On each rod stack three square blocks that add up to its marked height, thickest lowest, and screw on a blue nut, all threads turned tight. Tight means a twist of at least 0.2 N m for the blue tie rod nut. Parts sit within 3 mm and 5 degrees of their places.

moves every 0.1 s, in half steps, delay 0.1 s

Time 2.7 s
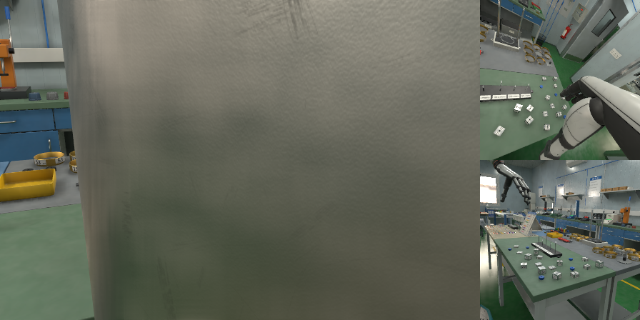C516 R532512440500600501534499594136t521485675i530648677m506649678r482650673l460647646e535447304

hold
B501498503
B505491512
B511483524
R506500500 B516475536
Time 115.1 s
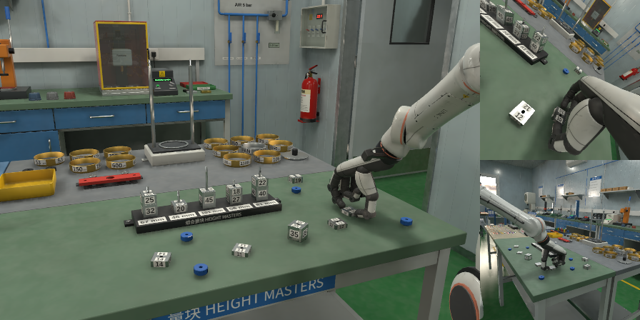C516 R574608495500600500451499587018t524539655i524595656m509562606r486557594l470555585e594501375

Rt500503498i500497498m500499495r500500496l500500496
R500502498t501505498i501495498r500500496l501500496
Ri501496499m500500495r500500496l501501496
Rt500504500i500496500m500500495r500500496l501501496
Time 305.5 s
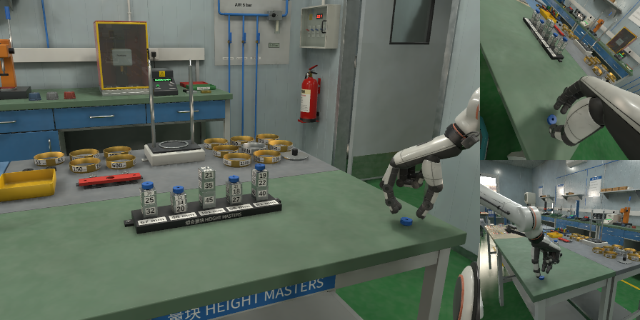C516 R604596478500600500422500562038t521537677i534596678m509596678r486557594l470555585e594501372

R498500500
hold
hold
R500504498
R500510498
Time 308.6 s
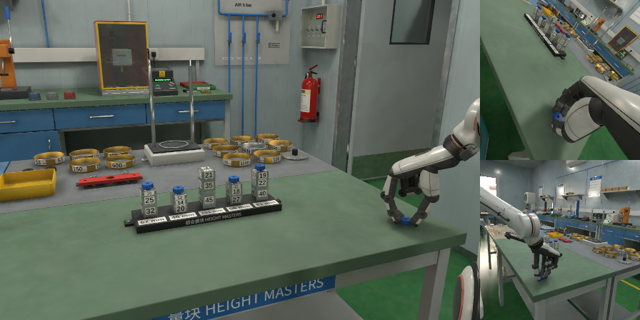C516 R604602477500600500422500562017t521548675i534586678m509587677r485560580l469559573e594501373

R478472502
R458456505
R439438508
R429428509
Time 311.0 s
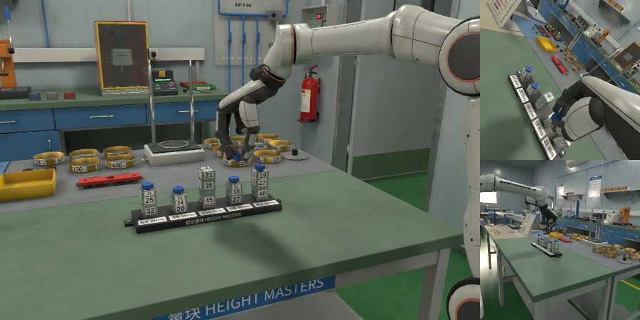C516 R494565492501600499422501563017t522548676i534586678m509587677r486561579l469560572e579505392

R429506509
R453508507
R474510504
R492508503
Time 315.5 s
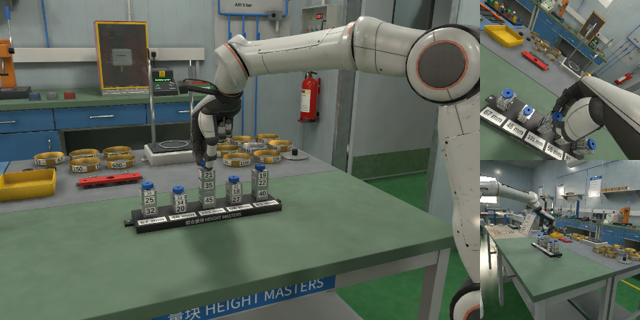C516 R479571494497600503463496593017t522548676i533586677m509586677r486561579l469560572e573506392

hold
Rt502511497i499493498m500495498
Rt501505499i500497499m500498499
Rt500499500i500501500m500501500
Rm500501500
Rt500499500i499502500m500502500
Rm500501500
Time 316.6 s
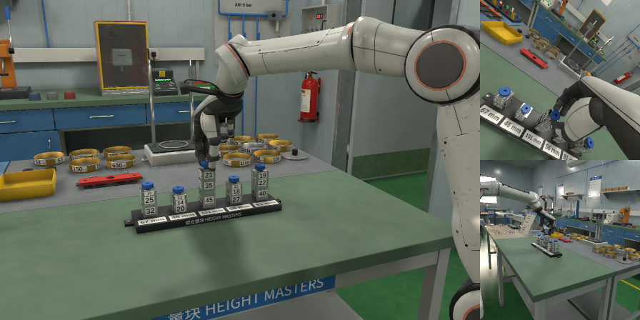C516 R483571496499600501464499593022t522545676i533589677m509588677r486561579l469560572e573506393

R490498521t500499500m500501500r500499502l500499502
R454498499t499498500i501500500r500498506l501498505
R432498475i501501500m500502500r500498505l501498504
R443498452t507502500
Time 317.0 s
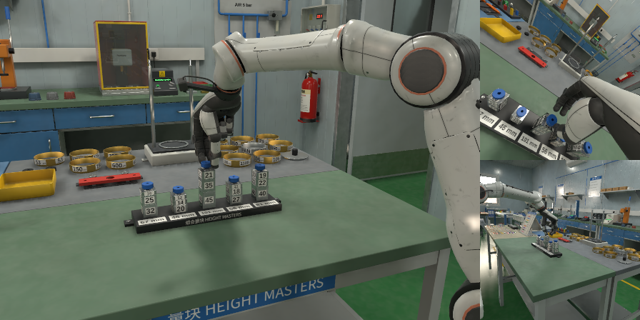C516 R479571498501600500464501593030t512538676i534589677m509589677r486559583l469558575e569508396

R476496442t512510500m500501501r500500503l500500502
R523496466r500501504l500500502
R552496502t500501500r500501505l500500502
R571500523t499499500r500500503l501500502
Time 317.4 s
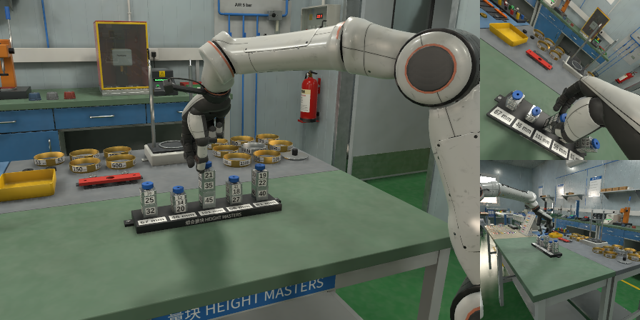C516 R477571491500600501463499593030t523544677i534590677m510599680r486559588l469557578e571507392

R572500525m499490497r500499502l501500502
R536498533t499499500i498495499r500499502l500500502
R485500537i497491499m500499500l500500502
R445502516m500501500r500499502
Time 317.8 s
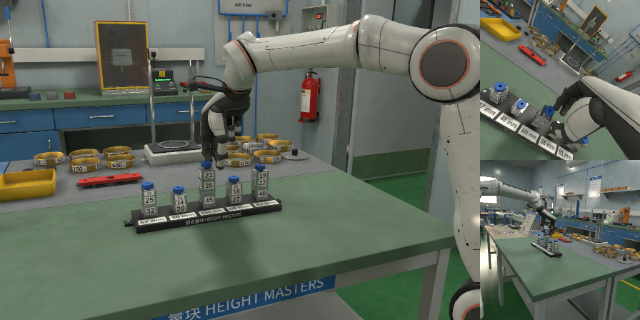C516 R483571498500600500463500593026t522543677i533590678m509589678r486558591l469557581e571507394

R427500483i500499500l501500502
R447496454i501501500m500501500r500499502l501499502
R480496444t509510499
R524496468t503504499
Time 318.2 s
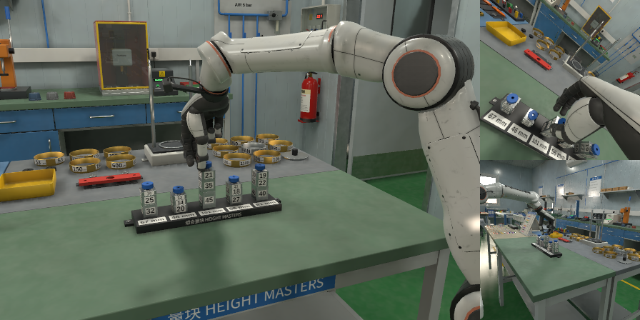C516 R473571492501600500464501593028t521541677i534590678m509590678r486557593l470557583e566509396

R552496502t500501500l500499501
R568500525
R572500527m499490497
R536498533m499493498
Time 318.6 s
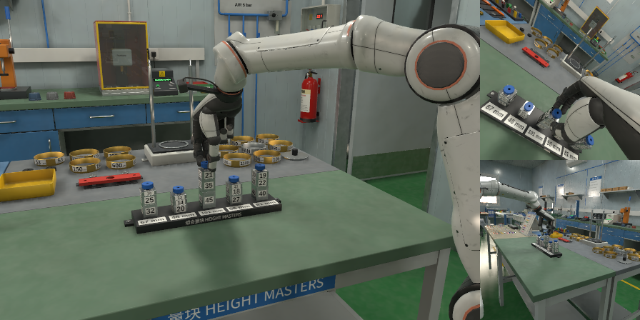C516 R484571494500600500463500593030t522543677i535598679m509591678r486557594l469555584e574506391

R485498535i498491498m500499500
R443500516i499497500
R429500483i499500500m500502501
R447498456i500501500
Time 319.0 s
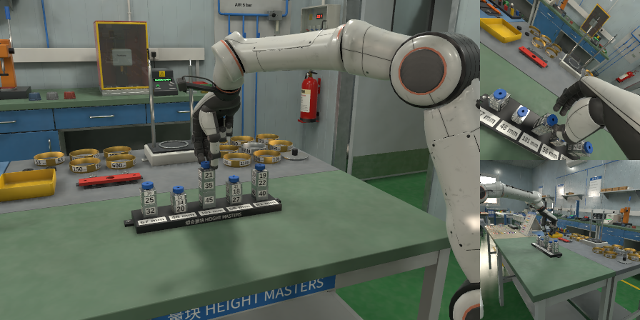C516 R476571497501600499463501593035t514534678i533590678m509590678r486557594l469555584e567509397

R480498444t509510499
R524496468
R552494502t500501500
R570498525t499499500m500495498
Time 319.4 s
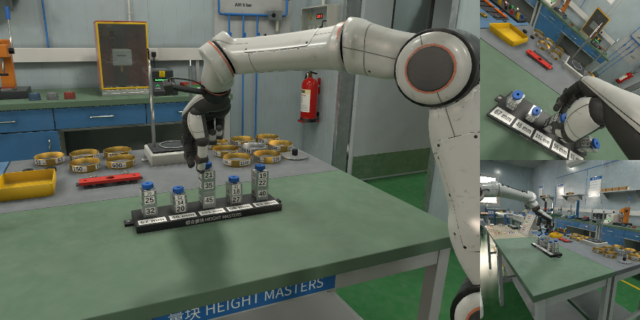C516 R477571491500600501463499593030t522543677i534590678m510599681r486557594l469555584e571507392

R572500525m499490496
R536500533m500494498
R485500537i498491498m500499500
R443500518m500501501l501500501
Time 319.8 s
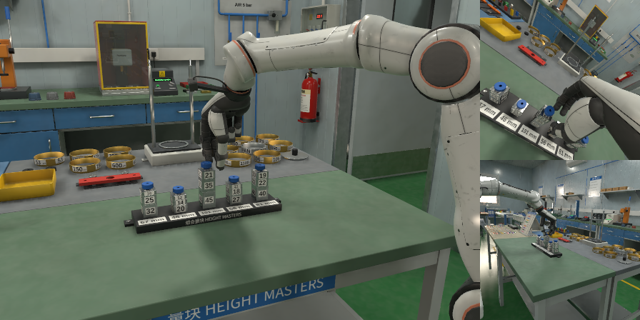C516 R485571497500600500463500593027t521542677i534591678m509589677r486557594l469555584e574506392

R429500483i500499500
R447496454i500501500m500501500
R480496444t509511499
R524496468t502504499i500501500
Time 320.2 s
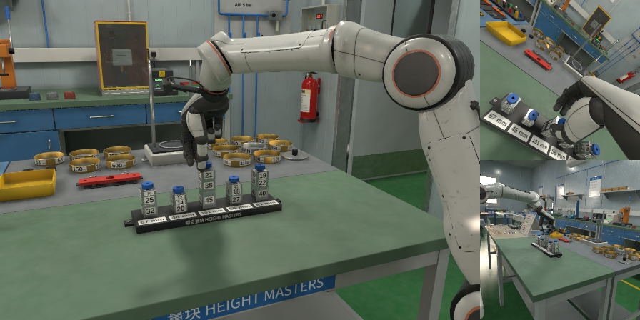C516 R473571491501600500464500593027t521542677i533590678m509590678r486557594l470555585e567508394

R552496502t500501500
R570500525t499499500
R572500527m499490497
R536500533m499493498
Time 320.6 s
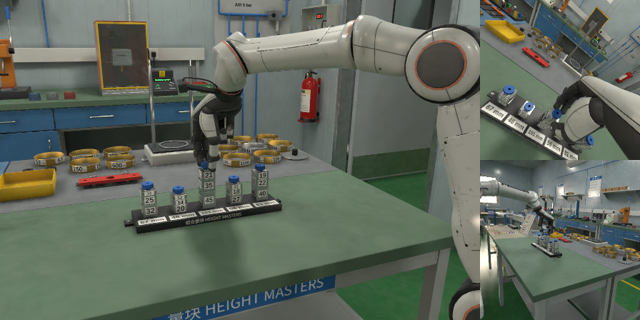C516 R484571494500600500463500593031t522542677i535598679m509591678r486557594l470555585e574506391

R485498537i499491499m500499500
R443500516i500497500m500501501
R427500483i500499500m500502501
R447498454i500501500
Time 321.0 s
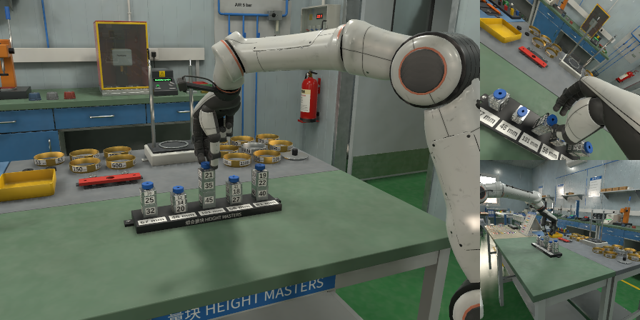C516 R476571496501600499463501593035t515534677i534589678m509590678r486557594l470555585e567509397

R482498445t508510499
R524496468
R552494504t500501500
R570498525
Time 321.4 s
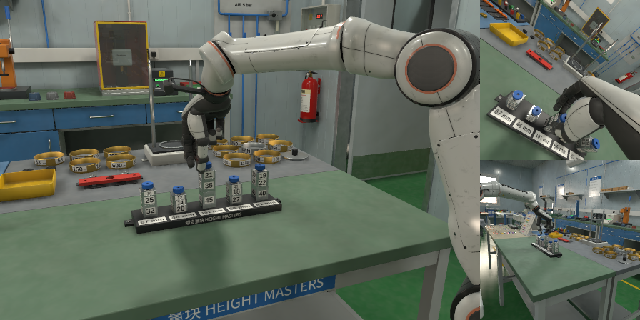C516 R477571491500600501463499593031t522543676i534590678m510599681r486557594l470555585e571507392

R574500527t499499500m499490497
R536500533m500494498
R485500537i498491498m500499499
R443500518m500501500
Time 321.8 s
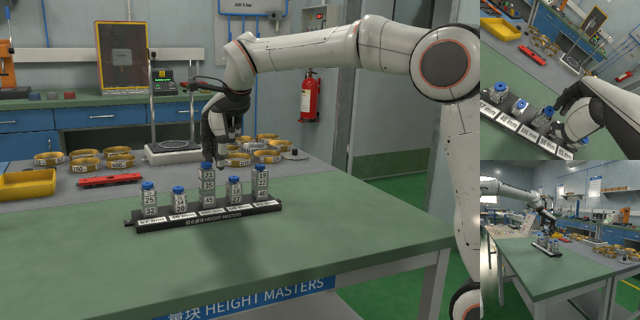C516 R483571498500600500463500593026t521542676i534591678m509589677r486557594l470555585e572507394

R427500483i500499500
R447496454i500501500
R482496445t509511499
R524496468t502504499
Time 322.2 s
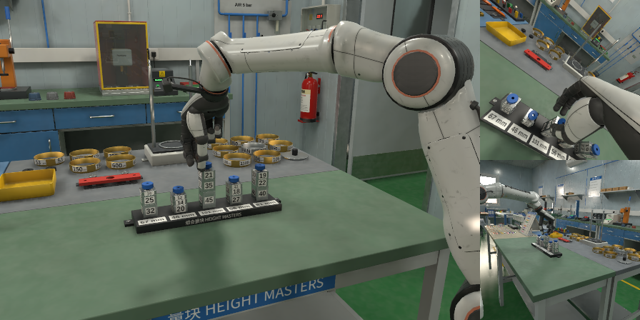C516 R473571491501600500464500593027t521542677i533590678m509590678r486557594l470555585e567508394

R552496502t500501500
R570500525t499499500
R574500525m499490497
R553500516i499494499
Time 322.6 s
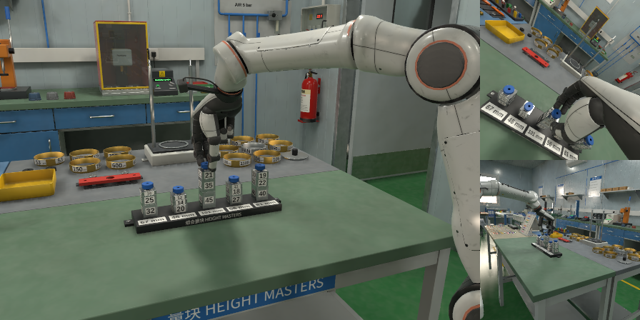C516 R485571494500600500463500593031t522543676i535598679m509591678r486557594l470555585e574505391

R524498504i499491498m500499500
R506498500i500495499m500501500
hold
R502498500i499497500m500501500
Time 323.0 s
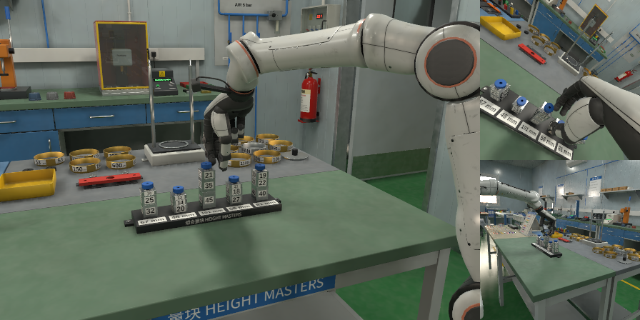C516 R487571494500600500464500593027t521542676i534590678m509590677r486557594l470555585e575505391

R485498513
R462498529
R439500516i500501500
R429500485i501502500
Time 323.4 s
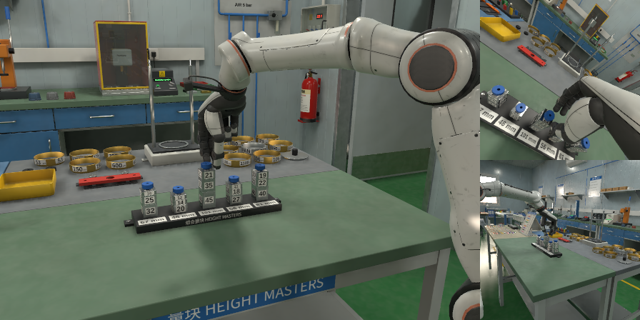C516 R482571498500600500464500593026t521542676i533588678m509591677r486557594l470555585e571507394

R447498454i501503500
R480496444t509511499
R524496468t503504500
R554496502t500501500
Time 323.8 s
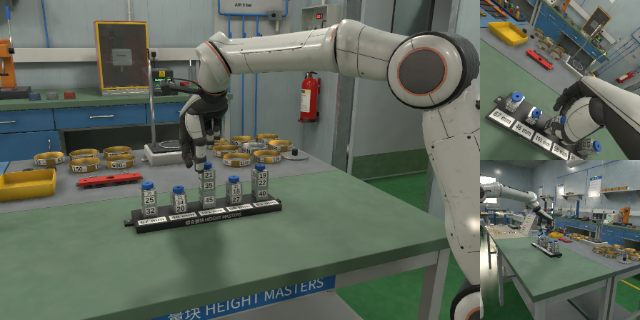C516 R474571490500600501463499593028t522543676i534591678m509595679r486557594l470555585e569507393

R570500525t499499500
R572500527m499490498
R536498533i498495499
R485498535i498491499m500499500
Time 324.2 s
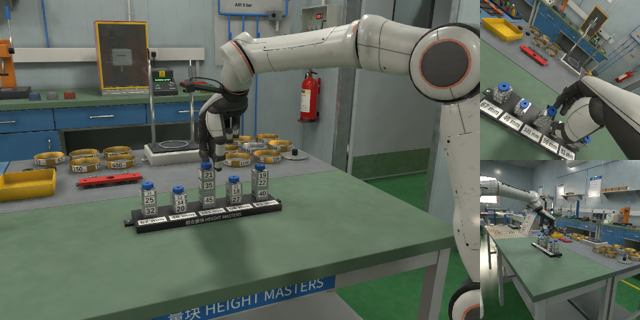C516 R486571495500600500463500593029t522542676i535595679m509590678r486557594l470555585e574506391

R445500516i499497500m500501500
R429500485i501500500
R447498454i500501500m500501500
R480500444t509511499
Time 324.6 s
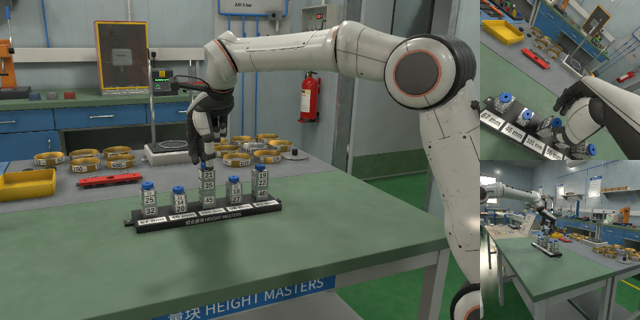C516 R473571494501600500463501593030t520539677i534590678m509590678r486557594l470555585e566509396

R524496468t502504500
R552494502t500501500
R570498525t499499500
R572500527m499490497
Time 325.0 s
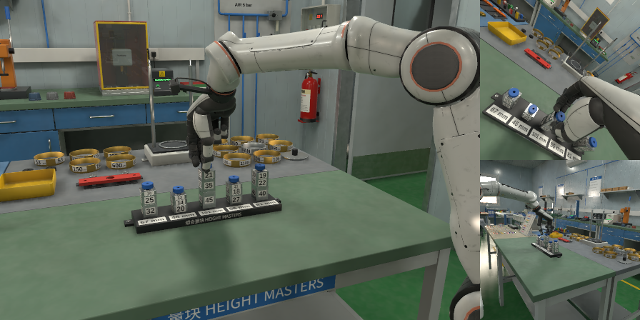C516 R481571492500600501463499593031t522543677i535596679m509595679r486557594l470555585e572506391

R536500533m500494498
R485500537i499491498m500499500
R443500516i500497499
R429500483i501500500
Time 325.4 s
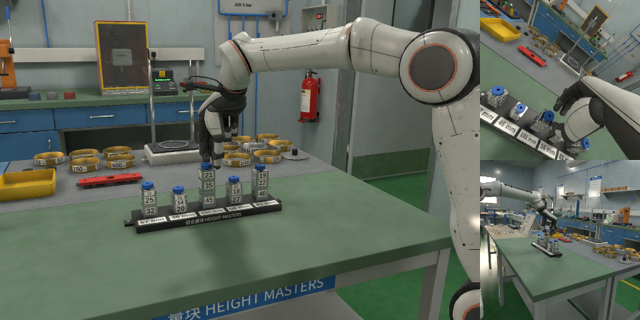C516 R482571499500600500463500593027t521542677i533590678m509590677r486557594l470555585e571507394

R447496454i500501500m500501500
R478498442t512510499
R523496466t504505499
R552496502t500501500
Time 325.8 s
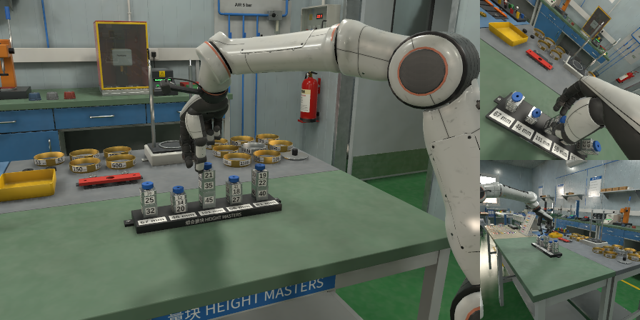C516 R474571489500600501463500593029t523543676i534590678m510595679r486557594l470555585e569507392

R572498527
R580500532m498490497
R537498521m499492498
R483500513i498491499m500499500
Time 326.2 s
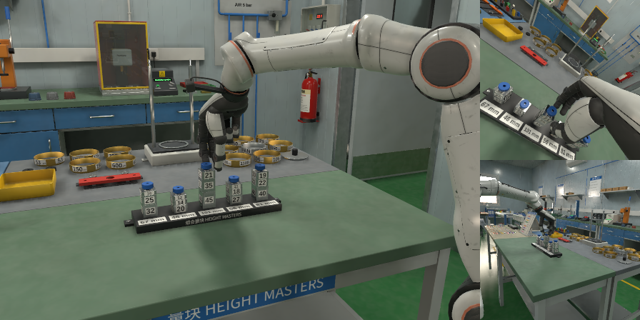C516 R486571495500600500463500593028t521542677i534594678m509590677r486557594l470555585e574506391

R460500501502500500500i499494499
R469500492504500500500
R487496491i501500500
R498498496i501502500
